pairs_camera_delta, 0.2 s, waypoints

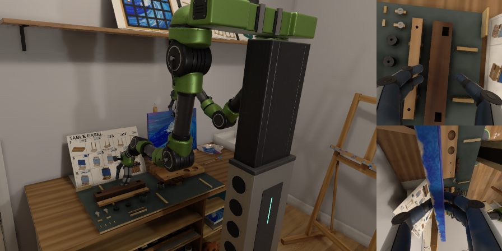R -95 -71 1553, -24 97 -3, 61 13 -78, 9, tips 0 -14 144, 12 13 146, -12 13 146. L -358 287 1340, -32 94 7, -61 -26 75, 62, tips 0 40 146, 12 -39 147, -12 -39 147. Base. Camera 773, 6 -95 -29

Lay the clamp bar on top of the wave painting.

R: position x=-1 y=+1 z=+2 rotation rx=-0.4 ry=+0.1 rz=-0.3 grip=-9 thumb thumb_x=+0 thumb_y=+22 thumb_z=-11 index index_x=+0 index_y=-21 index_z=-11 middle middle_x=+0 middle_y=-21 middle_z=-10 | L: position x=+0 y=+0 z=+0 grip=+1 index index_x=+0 index_y=+0 index_z=+0 middle middle_x=+0 middle_y=+0 middle_z=+0
